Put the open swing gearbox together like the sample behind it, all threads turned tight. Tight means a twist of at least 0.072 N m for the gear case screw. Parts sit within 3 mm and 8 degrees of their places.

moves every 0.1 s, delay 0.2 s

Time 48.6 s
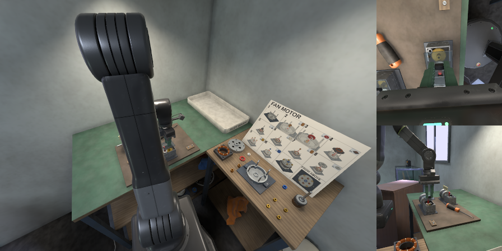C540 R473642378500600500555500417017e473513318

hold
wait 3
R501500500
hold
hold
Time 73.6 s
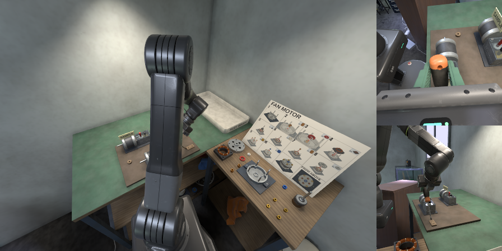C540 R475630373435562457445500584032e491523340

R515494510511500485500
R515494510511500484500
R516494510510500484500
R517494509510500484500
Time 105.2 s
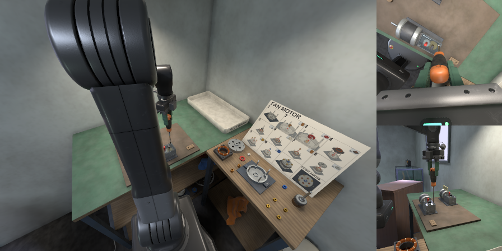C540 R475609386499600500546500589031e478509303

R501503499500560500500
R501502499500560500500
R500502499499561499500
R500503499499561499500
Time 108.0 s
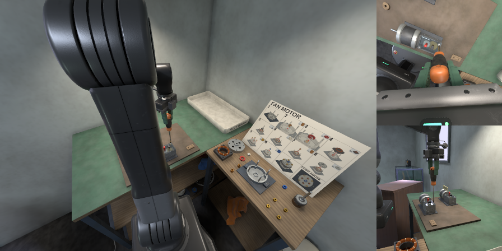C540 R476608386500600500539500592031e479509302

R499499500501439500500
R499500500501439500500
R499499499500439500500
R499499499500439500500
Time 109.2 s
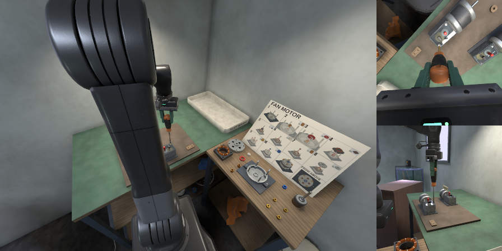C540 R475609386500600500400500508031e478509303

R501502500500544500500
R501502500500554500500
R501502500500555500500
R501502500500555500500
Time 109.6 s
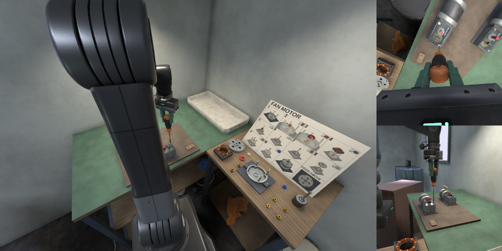C540 R475609386500600500411500546031e478509303

R501502499500555500500
R501502499500555500500
R501502499500554500500
R501502500500554499500
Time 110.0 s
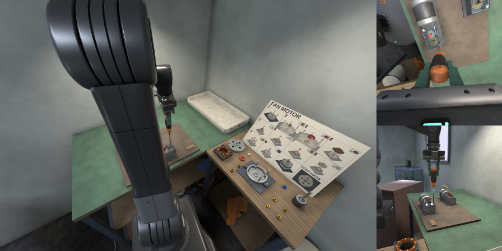C540 R475609386499600500471500596031e478509303

R500502499500555499500
R501502499500555499500
R501502499500555500500
R501502499499555500500
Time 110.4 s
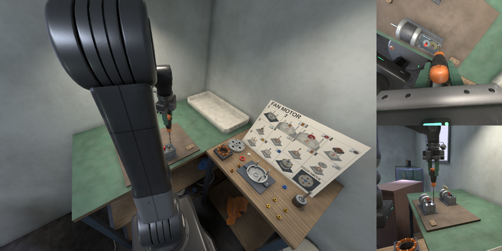C540 R475609385499600500547500588031e478509303

R500502499499554499500
R500502499499551499500
R501502499500548499500
R501502499500547500500
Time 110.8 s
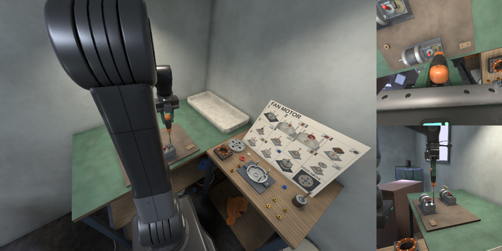C540 R475609385499600500595500530031e478509303

R500502499499546499500
R500502499499546499500
R500502499499546499500
R500502499499546500500
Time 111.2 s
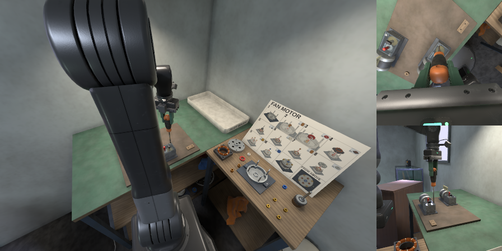C540 R475609385500600501593500464031e478509303

R500502499499546500500
R500502499499546500500
R500502499499546500500
R500502499499547500500
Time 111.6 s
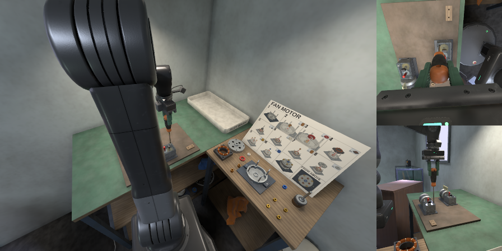C540 R475609385500600501552501414031e478509303

R500502499499545500500
R499502499499535500500
R499502499499524500500
R500499500500497500500
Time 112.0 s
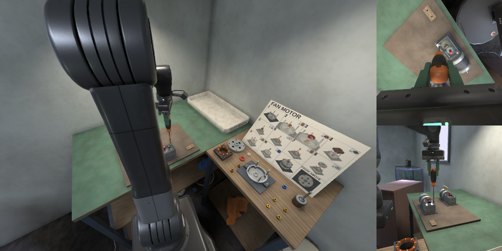C540 R475609385500600500487500401031e478509303

hold
hold
R500500499
hold
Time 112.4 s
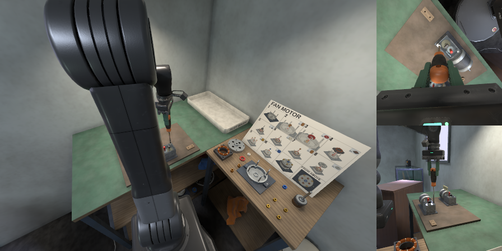C540 R475609386500600500490500400031e478509303

R500499499500501500500
R500499499500504500500
R500499499500507500500
R500496499
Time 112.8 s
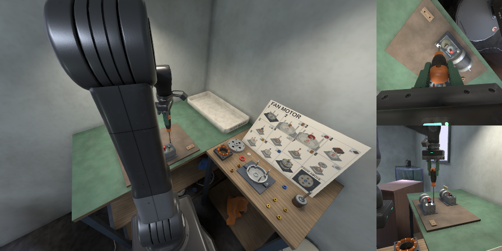C540 R475609385500600500489500401031e478509303

R500493499
R500490499500497500500
R499488499500492500500
R498484497500479500500
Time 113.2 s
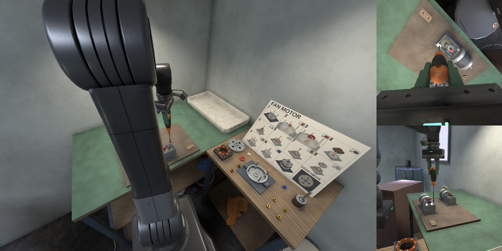C540 R475607385500600500484500401031e479509302

R498482495500465500500
R497487494500455500500
R497494494500450500500
R496499494500448500500
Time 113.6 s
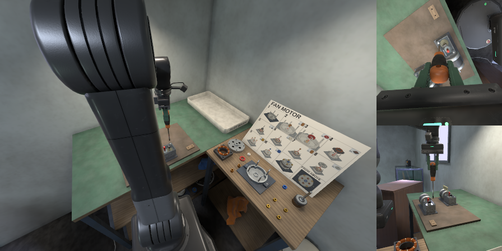C540 R474601384500600500521501402031e479508299

R496500493500447500500
R497500493500447500500
R497499493500447500500
R497499494500447500500
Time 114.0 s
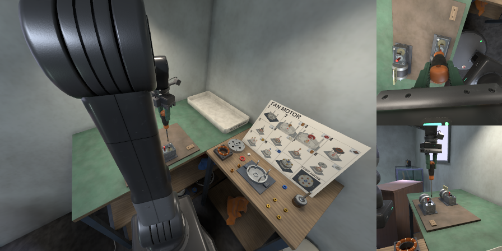C540 R473600382499600500583500444031e480508296

R496499494500447500500
R496500493500446500500
R496500493500446500500
R497500493500447500500
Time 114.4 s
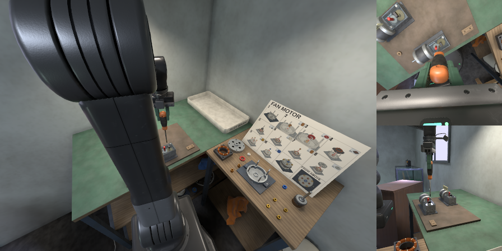C540 R471600379499600500598501519031e480508294

R497499494500447500500
R497499494500447500500
R497499493500447500500
R496500493500447500500
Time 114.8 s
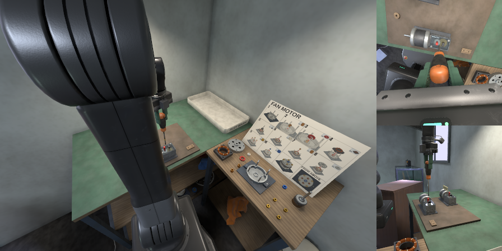C540 R470600377500600499556501583031e480508292

R496500493500447500500
R497499494500446500500
R497499494500446501500
R497499494500447501500
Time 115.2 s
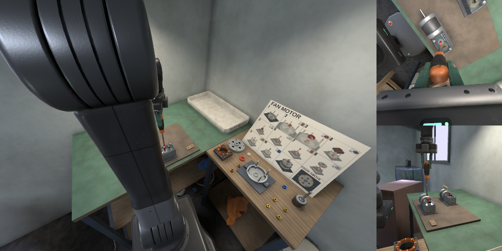C540 R469600374501600499482501598031e481507290

R496500494501447500500
R496500493501447500500
R497500493500447500500
R497503494500450500500
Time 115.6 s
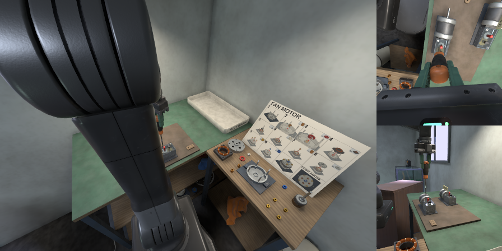C540 R467600371500600500418500557031e482507287

R497507495500456500500
R498510496500470500500
R499511498500483500500
R500507499500493500500
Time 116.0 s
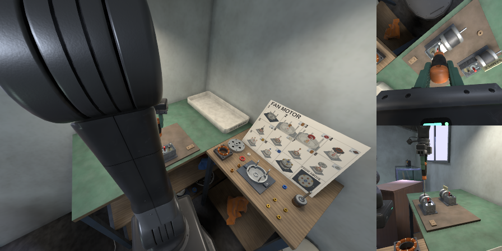C540 R466602369500600500400500492031e482507286

R500503500500498500500
R500500500
hold
hold
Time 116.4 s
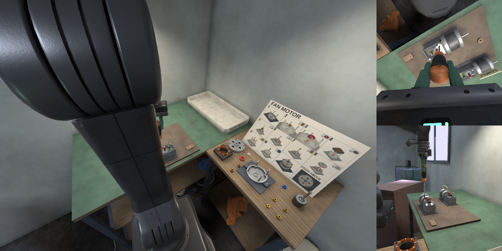C540 R466605369500600500402500482031e482507286

R501502499
R501505499500499500500
R501506499
R500505499500501500500
R500505500500506500500
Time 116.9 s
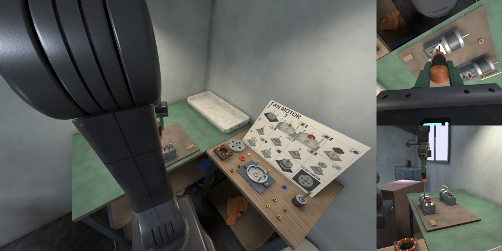C540 R466607369500600500402500482031e482507287

R500505500500512500500
R500503500499510500500
hold
R500503499
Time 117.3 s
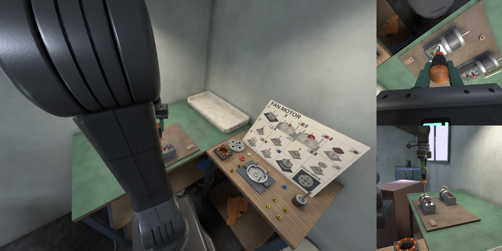C540 R466608369500600500400500492031e482507288

R500503499500500500500
hold
R500503499500503500500
R500503499500522500500
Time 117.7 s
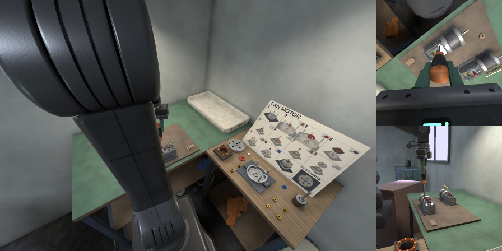C540 R466608369500600500400500494031e481507288

R501503500500544500500
R501503500499557500500
R501503500499560500500
R500503499500560500500
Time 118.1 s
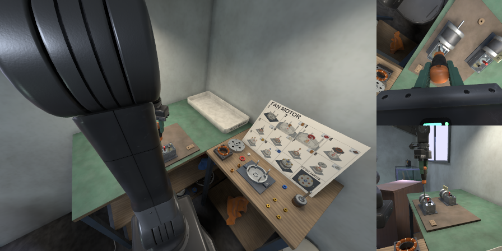C540 R466608369500600500406500535031e482507288

R500503499500560500500
R501503499500560500500
R501503500499560500500
R500503500499560500500
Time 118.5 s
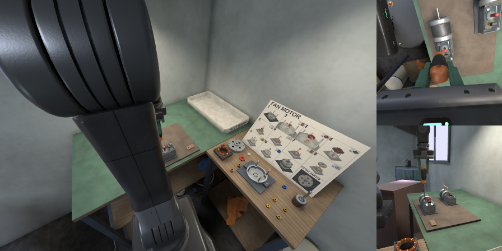C540 R466608369500600500467500594031e482507288

R500503499500560499500
R500503499500560499500
R501503499500561500500
R501503499500561500500
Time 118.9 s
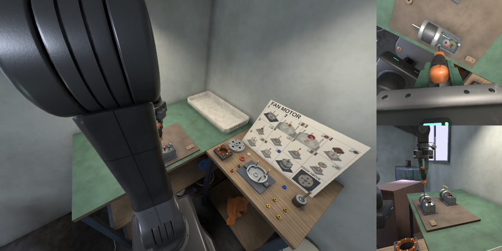C540 R466608369500600500551500586031e482507288

R500503499500560500500
R500503499499560499500
R500503499499560500500
R500503499499560500500
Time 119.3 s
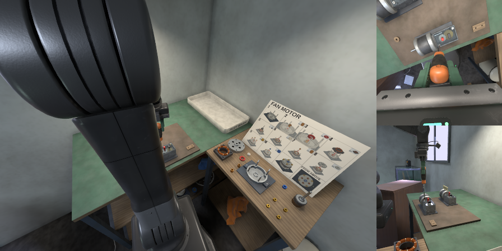C540 R466608368499600501599500516031e482507287

R500503499499560500500
R500503499499560499500
R500503499499560499500
R500503499499561500500
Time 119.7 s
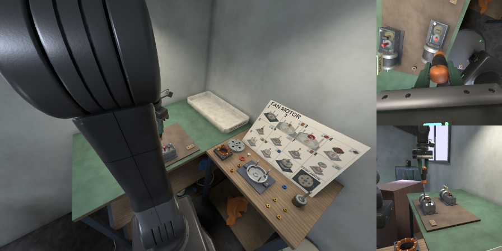C540 R466608368499600501576501435031e482507287

R500503499499558500500
R500499499499538500500
R500495499499513499500
R500495499499481499500
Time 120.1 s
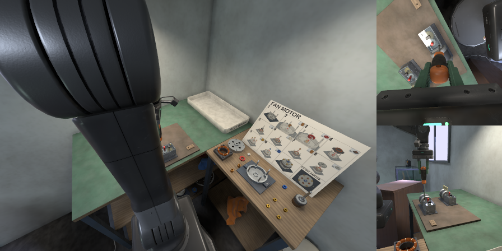C540 R466608368500600501504501400031e482507287

R500497500500455500500
R500499500500442501500
R501499499500440500500
R501500499500439500500
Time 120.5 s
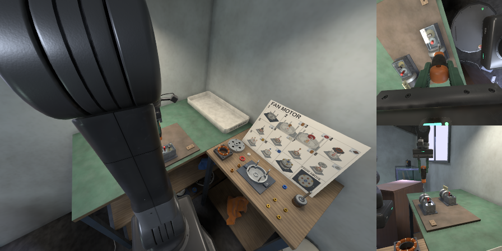C540 R466607368500600500540500408031e482507287

R501500500500439500500
R500500500500439500500
R500499500500439500500
R500499500500439500500
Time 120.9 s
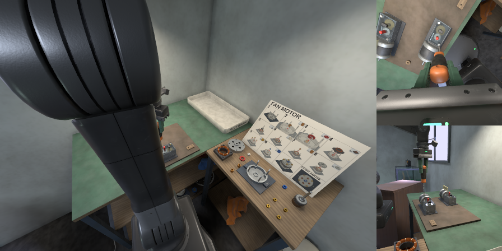C540 R466607368500600500596500473031e482507287

R501500500500439500500
R501500500500439500500
R500500500500439500500
R500499500500439500500
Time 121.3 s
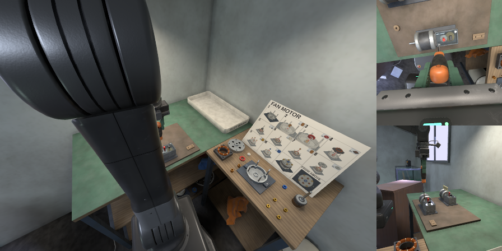C540 R467607368500600500581500559031e482507287

R500499500500439500500
R500500500500439500500
R499500500500439500500
R499500500500439500500
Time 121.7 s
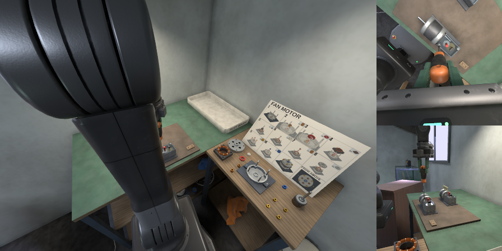C540 R467607368500600500505500600031e482507287

R500499500501438500500
R500499500501438500500
R499499500500439500500
R499500500500439500500
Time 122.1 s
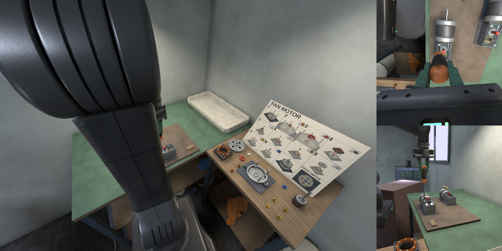C540 R466607369500600500425500566031e482507287

R500501500500443500500
R500504499500468500500
R500507499500496500500
R500505500500506500500
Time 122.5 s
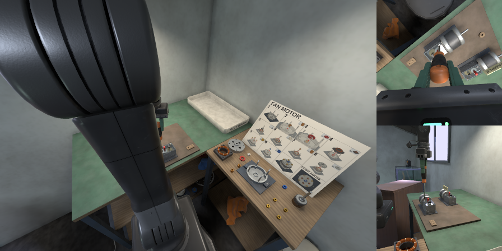C540 R466607369500600500401500490031e482507287

R500503499
hold
hold
R501503500499525500500
R501503500499549500500
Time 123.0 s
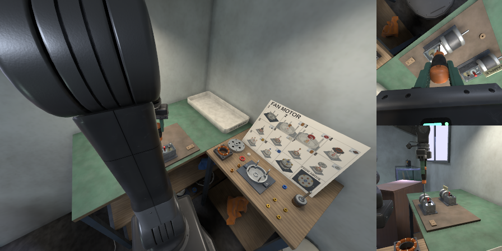C540 R466608369500600501400500493031e482507288

R501503500500560500500
R501503499500561500500
R501503499500561500500
R500503499500560500500
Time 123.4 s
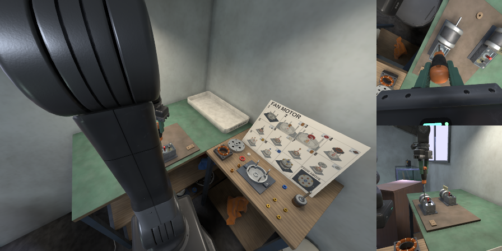C540 R466608369500600500412500547031e481507288

R500503499499560500500
R500503500499561500500
R500503499499561500500
R500503499500561500500
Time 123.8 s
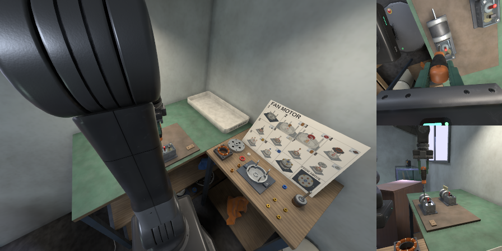C540 R466608369500600500479500598031e482507288

R500503499500560500500
R500503499500560500500
R500503499499561500500
R500503499499561500500
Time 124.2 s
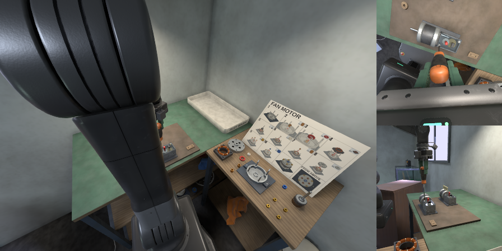C540 R466608369500600500561500579031e482507288

R500503499499561500500
R500503499499561500500
R500503499499560500500
R500502500499560500500
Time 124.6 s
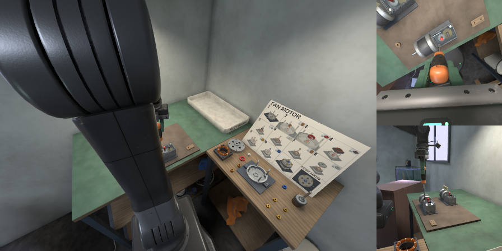C540 R466608368499600500600501503031e482507287

R500502499499560500500
R500502499499561500500
R499502499499561499500
R499501500499556499500
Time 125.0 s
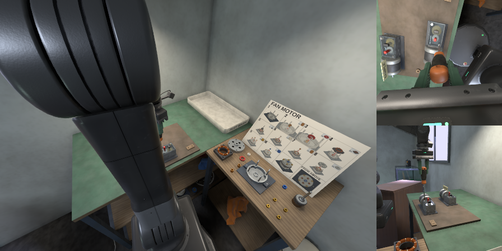C540 R466608368499600500567501426031e482507287

R500497500499536500500
R501494499500510500500
R501494499500478500500
R500497499500453500500
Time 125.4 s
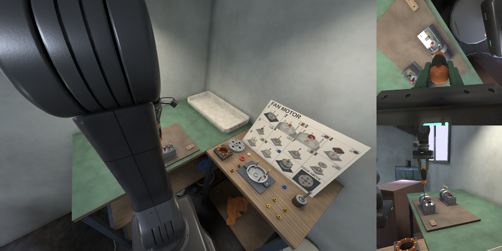C540 R466608368500600500500500400031e482507287

R500499499500442500500
R500500499500439500500
R501500500500439500500
R501500500500439500500
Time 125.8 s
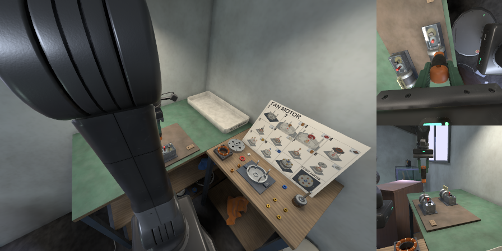C540 R466607368500600500552500414031e482507286

R501499500500439500500
R500499500500439500500
R500499500500439500500
R500500500500439500500
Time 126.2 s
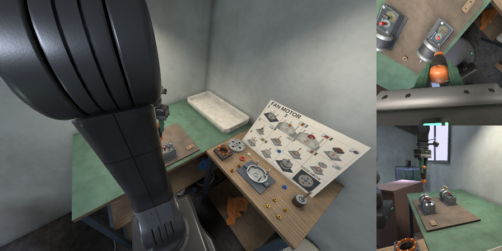C540 R466607368500600500599500487031e482507287

R501500500500439500500
R501500500500439500500
R500500500501439500500
R500499500501439500500
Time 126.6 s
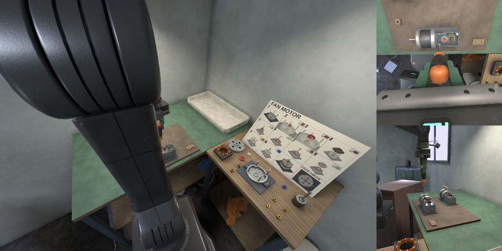C540 R466607368499600500572501569031e482507287

R500499500500439500500
R500500500500439500500
R499500500500439500500
R499499500501439500500
